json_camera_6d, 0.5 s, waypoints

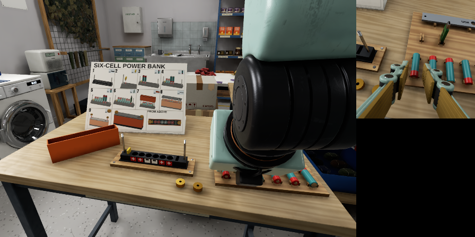R 130 119 475, 9 39 91, 99 6 -12, 31. Base. Camera 363, 1 -92 -40
{"arm": {"position": [0.130, 0.119, 0.475], "rotation": [0.102, -0.917, 0.385, 0.991, 0.059, -0.123], "gripper": 0.031}, "base": [0.000, 0.000, 0.000]}

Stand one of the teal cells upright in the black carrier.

{"arm": {"position": [0.131, 0.133, 0.508], "rotation": [0.097, -0.916, 0.389, 0.991, 0.055, -0.119], "gripper": 0.031}, "base": [0.000, 0.000, 0.000]}
